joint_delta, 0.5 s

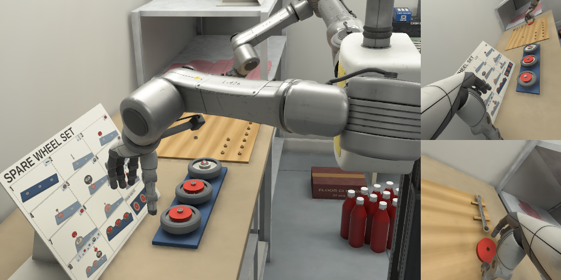R joints 81 99 -107 101 -121 42 -103, 529 -581 31, 0 0 -100, 79 -61 0, 40, tips 13 12 129, 16 89 130, 7 47 80, -11 43 71. L joints 63 111 -58 121 123 -51 -23, 501 442 231, 0 0 -100, -71 70 0, 104, tips 9 10 133, 25 -112 135, 6 -113 135, -11 -113 131. Torso joints 656. Base. Camera 186 1227 708, 20 -89 -41, -98 -20 -4

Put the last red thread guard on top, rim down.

R484486498493484490521501t500500500i500499500m500500500r500500499 L500499500499499499501500 B500500500
